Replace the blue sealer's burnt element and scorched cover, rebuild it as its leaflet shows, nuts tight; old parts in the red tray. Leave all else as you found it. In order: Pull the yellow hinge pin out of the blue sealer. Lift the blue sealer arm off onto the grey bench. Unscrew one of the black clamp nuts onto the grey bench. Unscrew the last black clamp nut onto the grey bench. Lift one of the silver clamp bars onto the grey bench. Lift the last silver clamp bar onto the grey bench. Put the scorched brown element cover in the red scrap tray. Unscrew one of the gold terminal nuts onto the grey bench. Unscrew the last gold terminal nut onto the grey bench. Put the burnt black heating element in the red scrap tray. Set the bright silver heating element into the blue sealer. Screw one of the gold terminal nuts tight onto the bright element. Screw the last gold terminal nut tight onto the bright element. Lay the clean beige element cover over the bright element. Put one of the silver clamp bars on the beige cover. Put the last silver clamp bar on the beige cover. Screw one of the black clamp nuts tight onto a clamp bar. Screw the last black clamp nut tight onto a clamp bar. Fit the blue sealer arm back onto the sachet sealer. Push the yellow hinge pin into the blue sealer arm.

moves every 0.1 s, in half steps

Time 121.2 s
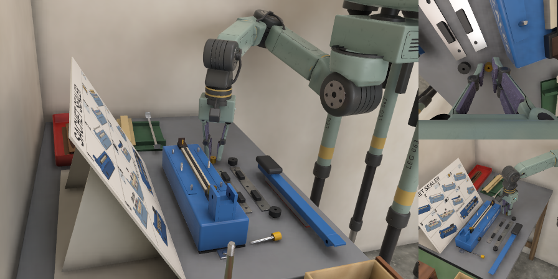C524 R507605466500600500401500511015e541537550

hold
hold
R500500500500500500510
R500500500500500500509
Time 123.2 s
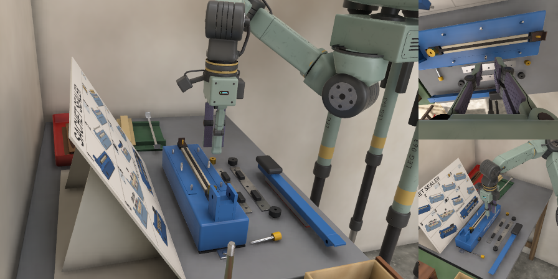C524 R506582430500600500493500600024e519522519

R497502404500606500500e443526411
R499500404500606500500e446536408
R499500407499602501500e455532410
R498502422499588501500e476508423
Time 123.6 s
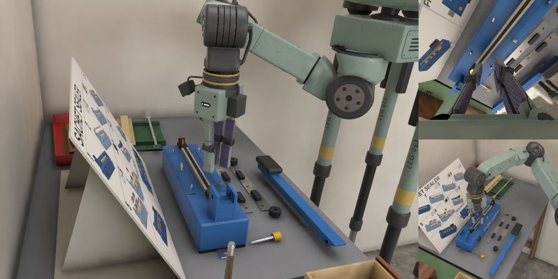C524 R505582412501600500556499583024e508529500

R498500446499562501500
R499504470499536501500
R499516487499516501500
R500522497
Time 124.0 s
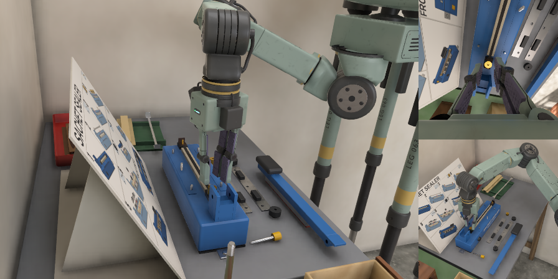C524 R505584402500600500584500554024e507527492

R500518500
R500508500
hold
hold
